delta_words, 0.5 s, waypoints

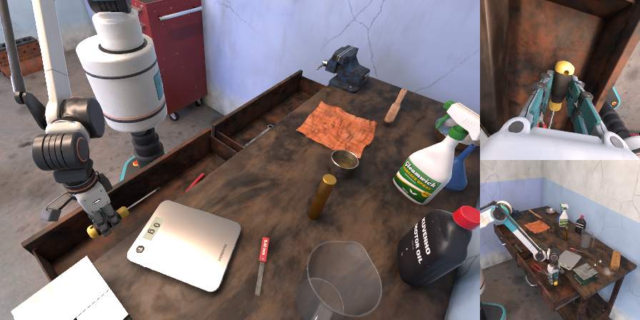R -331 601 346, -1 100 -1, -75 0 66, 32. Camera 725, 2 72 69, 100 -3 0

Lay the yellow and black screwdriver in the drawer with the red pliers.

R down 92 tipaway 0 close 10
